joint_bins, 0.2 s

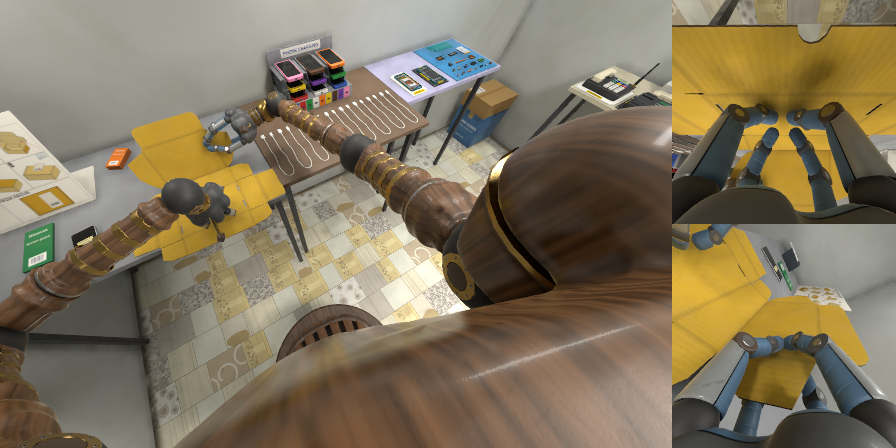R joints 12 61 -56 40 123 -72 -16, 870 93 927, -3 97 -25, 95 11 29, 5, tips 0 -12 178, 12 -1 178, 0 12 178, -12 1 178. L joints 51 65 -99 126 34 -90 31, 658 153 845, 52 3 -86, -64 67 -37, 24, tips 0 19 176, 21 -3 177, 0 -25 179, -25 0 179. Torso joints 270. Base. Head -26 61. Camera 94 -28 1496, 43 -22 -87, -44 -90 0

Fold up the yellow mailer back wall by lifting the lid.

139 122 125 155 122 135 128 0 128 128 128 128 128 128 128 128 128 128 128 128 128 128 128 128 128 128 128 50 128 131 129 130 129 129 128 128 128 128 128 128 128 128 128 128 128 128
